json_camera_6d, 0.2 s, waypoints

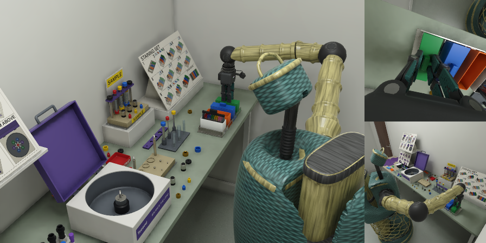R 232 -125 2204, 3 86 51, -43 47 -77, 22. Base. Camera 1922, -2 -86 -52
{"arm": {"position": [0.232, -0.125, 2.204], "rotation": [0.904, 0.200, -0.378, -0.427, 0.474, -0.770], "gripper": 0.022}, "base": [0.000, 0.000, 0.000]}

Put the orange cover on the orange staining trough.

{"arm": {"position": [0.228, -0.152, 2.184], "rotation": [0.904, 0.205, -0.375, -0.427, 0.465, -0.775], "gripper": 0.022}, "base": [0.000, 0.000, 0.001]}
